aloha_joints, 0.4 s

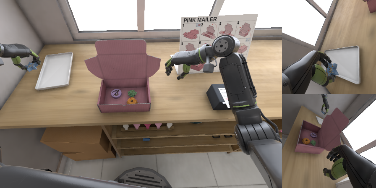R joints 47 18 -24 87 64 -87 -34, 543 -75 945, 5 13 -99, 35 93 14, 34, tips 15 23 124, 21 72 125, 4 71 125, -12 71 122, -28 74 109. L joints 45 56 -3 49 68 -75 -66, 529 629 928, 14 21 -97, -88 47 -3, 34, tips 16 -22 124, 24 -78 125, 6 -62 125, -11 -44 56, -22 -42 51. Torso joints 412. Base. Head 8 53. Camera 98 13 1373, 59 8 -80, 14 -99 0
[0.782, 0.985, -0.047, 0.864, 1.187, -1.302, -1.149, 0.35, 0.016, -0.022, 0.124, 0.024, -0.078, 0.125, 0.006, -0.062, 0.125, -0.011, -0.044, 0.056, -0.022, -0.042, 0.051, 0.822, 0.310, -0.421, 1.526, 1.124, -1.522, -0.599, 0.35, 0.015, 0.023, 0.124, 0.021, 0.072, 0.125, 0.004, 0.071, 0.125, -0.012, 0.071, 0.122, -0.028, 0.074, 0.109, 0.412, 0.000, 0.000, 0.000, 0.141, 0.924]

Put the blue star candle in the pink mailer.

[0.396, 1.074, 0.157, 1.326, 1.435, -1.523, -1.048, 0.19, 0.015, -0.035, 0.121, 0.024, -0.073, 0.125, 0.006, -0.054, 0.122, -0.011, -0.044, 0.056, -0.021, -0.041, 0.051, 0.823, 0.309, -0.421, 1.522, 1.124, -1.522, -0.601, 0.35, 0.015, 0.023, 0.124, 0.021, 0.071, 0.125, 0.004, 0.071, 0.125, -0.012, 0.071, 0.122, -0.028, 0.074, 0.109, 0.412, 0.000, 0.000, 0.000, 0.143, 0.922]
